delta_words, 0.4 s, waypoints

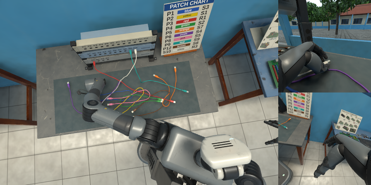R 727 972 -22, -30 95 4, 19 2 98, 96, tips 17 -13 122, 29 106 123, 6 107 125, -18 107 121. L -324 1176 99, -30 74 -60, -69 27 68, 18, tips 18 -30 123, 25 -65 125, 6 -65 125, -13 -40 66. Base. Camera 1196, 0 98 21, 100 0 0

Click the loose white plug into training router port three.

R near 1 tipaway 0t500500500i500500500m500500500r500500500 L right 1 down 2 away 4 cw 2 tipright 1 open 6t494507501i500500500m500501501r500500500 B500500500
